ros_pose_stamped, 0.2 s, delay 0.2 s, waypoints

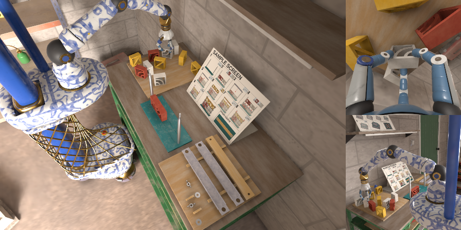R 653 133 83, 4 2 -100, -11 99 2, 44, tips 0 -33 147, 30 13 147, -22 14 148. Base. Camera 117 -928 992, 28 51 -81, 88 -48 0
pose: {position: {x: 0.6532, y: 0.1333, z: 0.0829}, orientation: {x: -0.057, y: 0.998, z: 0.009, w: 0.022}}
gripper: {position: 0.0442}
thumb: {thumb_x: 0.0000, thumb_y: -0.0326, thumb_z: 0.1470}
index: {index_x: 0.0296, index_y: 0.0127, index_z: 0.1472}
middle: {middle_x: -0.0216, middle_y: 0.0136, middle_z: 0.1480}
base: {forward: 0.0000, left: 0.0000, turn_left: 0.000}

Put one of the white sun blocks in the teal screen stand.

pose: {position: {x: 0.6525, y: 0.1268, z: 0.1555}, orientation: {x: -0.057, y: 0.998, z: 0.010, w: 0.023}}
gripper: {position: 0.0292}
thumb: {thumb_x: 0.0000, thumb_y: -0.0299, thumb_z: 0.1467}
index: {index_x: 0.0244, index_y: 0.0143, index_z: 0.1465}
middle: {middle_x: -0.0071, middle_y: 0.0044, middle_z: 0.1414}
base: {forward: 0.0001, left: 0.0002, turn_left: 0.000}
